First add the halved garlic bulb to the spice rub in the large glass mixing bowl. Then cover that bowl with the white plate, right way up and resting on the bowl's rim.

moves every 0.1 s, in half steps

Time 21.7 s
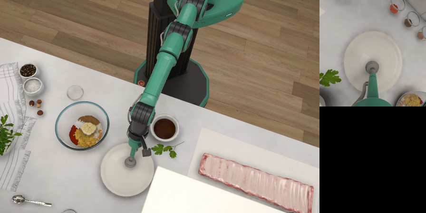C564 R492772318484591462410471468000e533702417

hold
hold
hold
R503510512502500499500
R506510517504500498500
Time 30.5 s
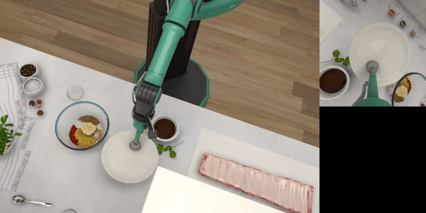C564 R496752329486594468409475466000e535663421

R498478501e499478498
R500482500e498480496
R500482500e498478496
R500476500e498476496
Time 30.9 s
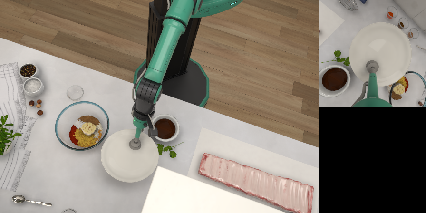C564 R496748329486594468409475466000e535659421

R498480501e498478496
R498478501e498478496
R500482500e498480496
R500482500e498480496
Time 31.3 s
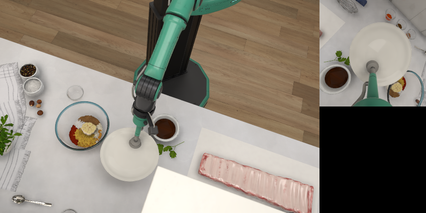C564 R496744329486594468409475466000e535655422

R500482500e498480496
R500478500e498478496
R500480500e498480496
R498482501498500501500e498482496
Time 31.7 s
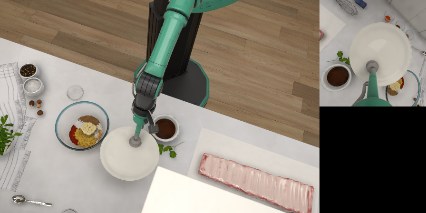C564 R496740329486594468409475466000e535652421

R498480501e498478496
R499476498e498472496
R500484500e498476496
Re499490498
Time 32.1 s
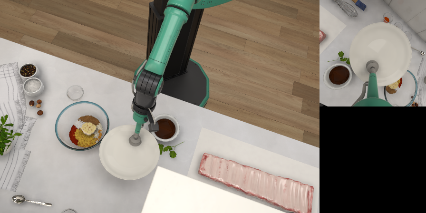C564 R496737329486594468409475466000e535648421

hold
hold
hold
hold
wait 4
